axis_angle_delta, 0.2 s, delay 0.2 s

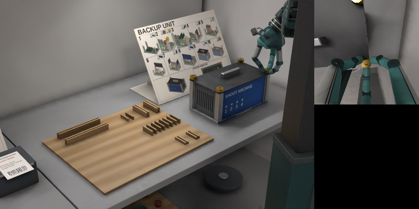R 542 -142 141, -1 0 -100, -15 -99 0, 20, tips 0 -19 151, 15 9 150, -15 9 150. Base. Camera -926 556 816, 87 -17 -46, -19 -98 -1

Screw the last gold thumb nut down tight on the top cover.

position: -0.1 0.1 0.1; rotation: -0.01 0.00 -1.00 52.3; gripper: 0.5; thumb: 0.0 0.9 -0.4; index: -1.2 -0.7 -0.6; middle: 1.2 -0.7 -0.6
base: 0.0 0.0 0.0
